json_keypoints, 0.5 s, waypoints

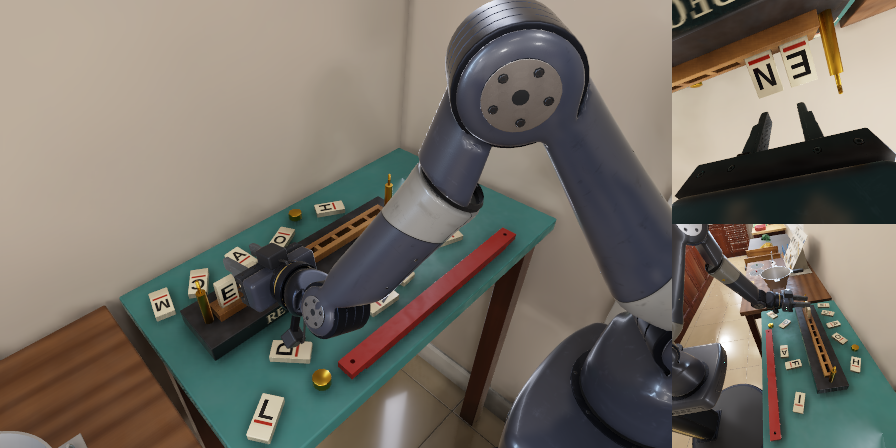R 588 263 133, 97 2 -25, -2 100 4, 39. Camera 83 506 626, 59 -52 -62, -68 -73 -3
{"arm": {"points": [472.1, 259.9, 162.5, 588.8, 233.2, 132.0, 587.9, 292.4, 134.1]}}

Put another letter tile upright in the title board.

{"arm": {"points": [519.1, 254.0, 196.3, 635.1, 255.6, 149.9, 605.8, 316.0, 131.1]}}
